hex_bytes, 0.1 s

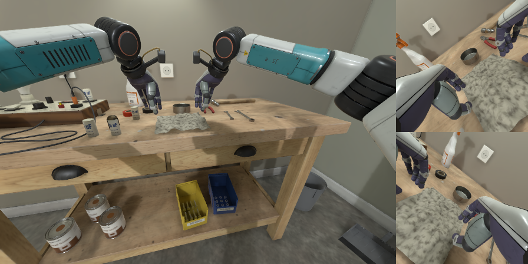R 9 115 507, -14 99 -2, -33 -3 94, 35, tips 15 23 122, 21 73 123, 4 73 122, -12 73 119, -28 75 108. L -149 115 473, 14 99 4, 9 2 -100, 36, tips 15 -22 122, 21 -72 123, 4 -73 123, -12 -74 120, -28 -74 108. Camera 183, 0 40 91, 100 0 0

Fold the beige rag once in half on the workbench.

7FB7FC8438077F38039F78008008008008008008008008008008008008008008008217EF8477FD7E58229ED800800800800800800800800800800800800800800800
